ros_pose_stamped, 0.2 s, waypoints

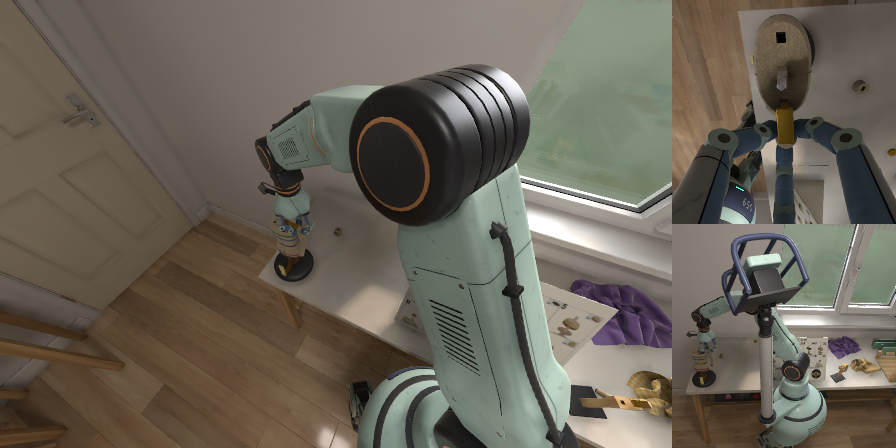R 448 270 263, -3 -2 -100, 44 -90 0, 15, tips 0 -13 146, 14 9 146, -14 9 146. Base. Camera 45 203 790, 61 -6 -79, -10 -99 0
pose: {position: {x: 0.4482, y: 0.2704, z: 0.2634}, orientation: {x: 0.974, y: 0.227, z: -0.015, w: 0.006}}
gripper: {position: 0.0145}
thumb: {thumb_x: 0.0000, thumb_y: -0.0128, thumb_z: 0.1464}
index: {index_x: 0.0139, index_y: 0.0085, index_z: 0.1463}
middle: {middle_x: -0.0142, middle_y: 0.0088, middle_z: 0.1459}
base: {forward: 0.0000, left: 0.0000, turn_left: 0.000}

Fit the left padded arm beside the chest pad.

pose: {position: {x: 0.4481, y: 0.2705, z: 0.2594}, orientation: {x: 0.975, y: 0.223, z: -0.018, w: 0.000}}
gripper: {position: 0.0000}
thumb: {thumb_x: 0.0000, thumb_y: 0.0027, thumb_z: 0.1383}
index: {index_x: -0.0050, index_y: -0.0018, index_z: 0.1353}
middle: {middle_x: 0.0037, middle_y: -0.0005, middle_z: 0.1359}
base: {forward: -0.0002, left: 0.0000, turn_left: 0.000}
